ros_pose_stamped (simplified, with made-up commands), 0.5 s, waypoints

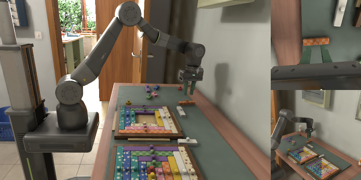R 661 83 85, 0 0 -100, -99 -16 0, 26. Base. Camera 326 -776 427, 5 93 -36, 100 -4 4
pose: {position: {x: 0.6614, y: 0.0833, z: 0.0847}, orientation: {x: 0.760, y: -0.649, z: -0.002, w: 0.000}}
gripper: {position: 0.0261}
base: {forward: 0.0000, left: 0.0000, turn_left: 0.000}

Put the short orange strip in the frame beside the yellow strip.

pose: {position: {x: 0.6614, y: 0.0825, z: 0.0440}, orientation: {x: 0.760, y: -0.650, z: -0.002, w: 0.000}}
